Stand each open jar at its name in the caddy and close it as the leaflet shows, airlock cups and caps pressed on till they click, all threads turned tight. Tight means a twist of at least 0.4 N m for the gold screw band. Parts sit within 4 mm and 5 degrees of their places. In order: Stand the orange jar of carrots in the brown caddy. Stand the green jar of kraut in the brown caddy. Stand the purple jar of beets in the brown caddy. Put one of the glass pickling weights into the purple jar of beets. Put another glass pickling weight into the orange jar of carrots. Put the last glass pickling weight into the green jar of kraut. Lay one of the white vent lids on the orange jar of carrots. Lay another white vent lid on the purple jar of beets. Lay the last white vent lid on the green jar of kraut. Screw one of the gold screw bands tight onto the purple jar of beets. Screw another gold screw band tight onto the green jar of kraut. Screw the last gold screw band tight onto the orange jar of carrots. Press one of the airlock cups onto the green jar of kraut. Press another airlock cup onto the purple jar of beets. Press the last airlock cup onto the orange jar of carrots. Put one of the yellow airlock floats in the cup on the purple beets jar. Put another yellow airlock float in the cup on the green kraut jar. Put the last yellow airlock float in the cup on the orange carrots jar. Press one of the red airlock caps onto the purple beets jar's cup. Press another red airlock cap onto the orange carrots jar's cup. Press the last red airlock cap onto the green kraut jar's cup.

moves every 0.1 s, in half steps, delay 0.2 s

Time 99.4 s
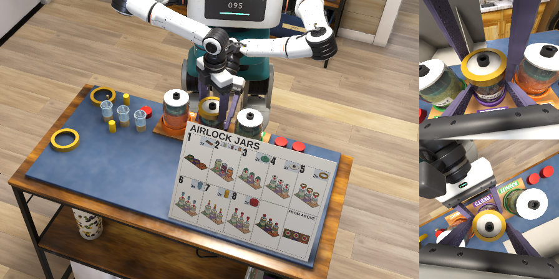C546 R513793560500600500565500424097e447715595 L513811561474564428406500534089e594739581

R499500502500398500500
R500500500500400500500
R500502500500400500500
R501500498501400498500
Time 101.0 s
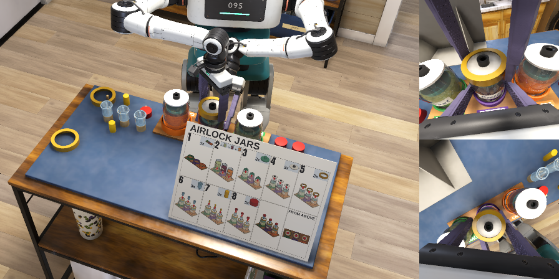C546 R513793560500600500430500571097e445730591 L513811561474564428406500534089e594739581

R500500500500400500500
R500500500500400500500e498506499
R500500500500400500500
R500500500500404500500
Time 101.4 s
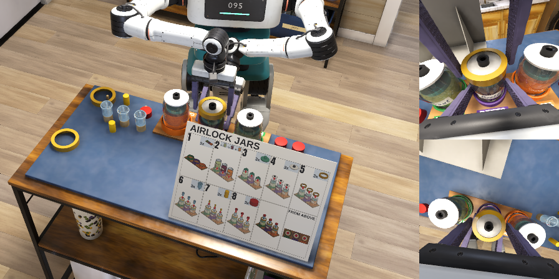C546 R513793560500600500400500502097e445732591 L513811561474564428406500534089e594739581

R500502500500424500500
R500500500500450500500
R500500500500476500500
hold
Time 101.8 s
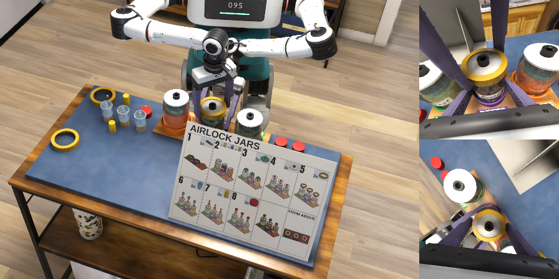C546 R513793560500600500415500447097e444734590 L513811561474564428406500534089e594739581

hold
R500500500500500500479
hold
hold
hold
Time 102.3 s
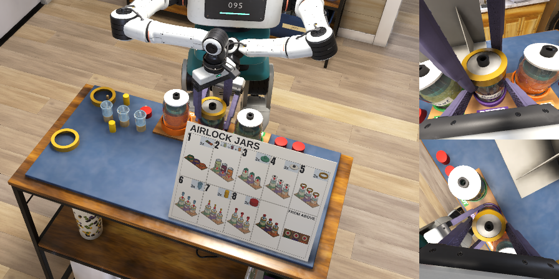C546 R513793560500600500417500444097e445734590 L513811561474564428406500534089e594739581

hold
hold
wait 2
R500500500500526500500
R500500500500554500500
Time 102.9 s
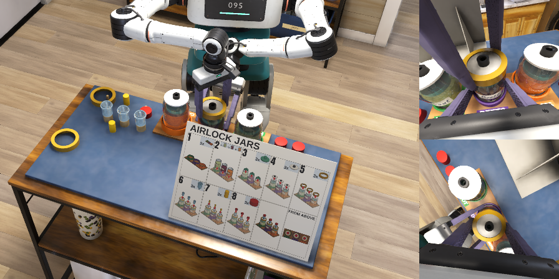C546 R513793560500600500417501444088e445734590 L513811561474564428406500534089e594739581

R500500500500578500500e501486503
R500500500500596500500
R500500500500604500500
R500500500500606500500
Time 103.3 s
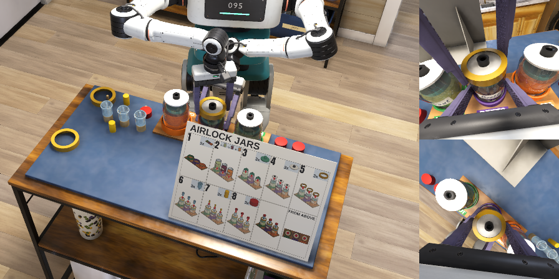C546 R513793560501600500400501498088e444732591 L513811561474564428406500534089e594739581

R500500500502606501500
R500500500502606501500
R500500500500606500500e501484503
R500500500500606500500
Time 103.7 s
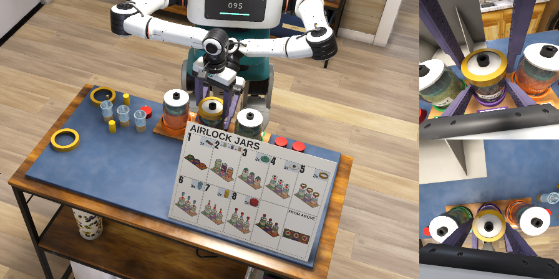C546 R513793560500600500430500571088e444730591 L513811561474564428406500534089e594739581

R500500500502606501500
R500500500502606501500
R500500500502606501500e502482505
R500500500502606501500
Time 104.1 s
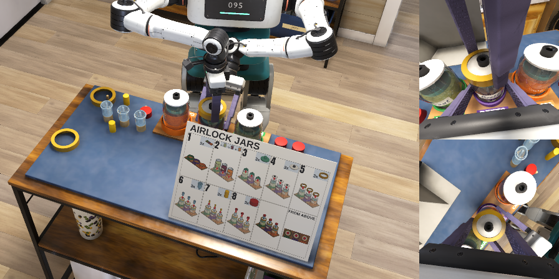C546 R513793560500600500493500600088e445728592 L513811561474564428406500534089e594739581

R500500500502608501500
R500500500500608500500
R500502500500606500500
R500500500501606498500
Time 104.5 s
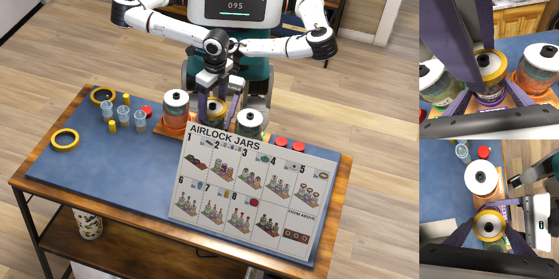C546 R513793560500600500576500565088e445724593 L513811561474564428406500534089e594739581

R500500500501606498500e502480507
R500500500501606498500
R500502500501606498500
R500502500500606500500
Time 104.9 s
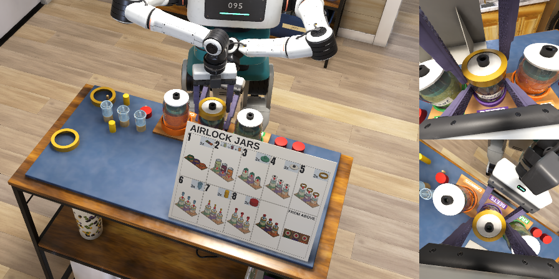C546 R513793560500600500600500500088e446721594 L513811561474564428406500534089e594739581

R500502500500606500500
R500502500500606500500
R500502500500606500500e506476508
R500502500500602500500
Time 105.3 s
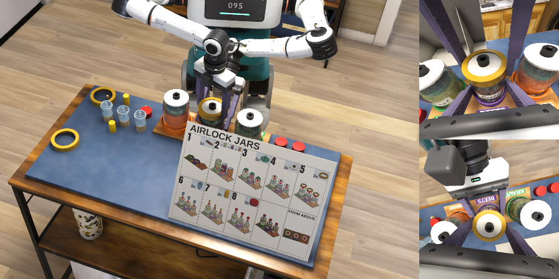C546 R513793560500600500561501421088e447716595 L513811561474564428406500534089e594739581

R500502500500584500500
R498500499498558499500
R498500499500532500500
hold
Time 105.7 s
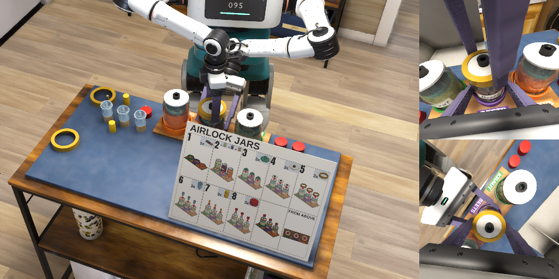C546 R513794560500600500513500401088e449713596 L513811561472564428407500536090e595739581

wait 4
R496500499
hold
hold
R496500499500512500510 L502500501502488501514
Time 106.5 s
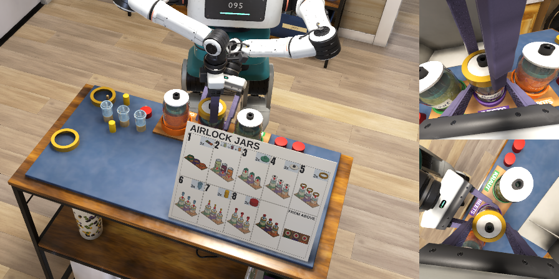C546 R513794560500600500507500400088e449712596 L513811561471564429407500538089e596738581

R496500499500512500509
L502500501500490500500
hold
hold
hold
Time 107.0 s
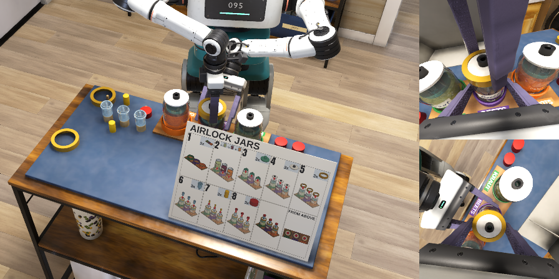C546 R513794560500600500505500400098e448712597 L513811561473564429407501536103e595738581

R502496501
R502488501
R500470500 L500496500
R498448499 L500488500503500499500
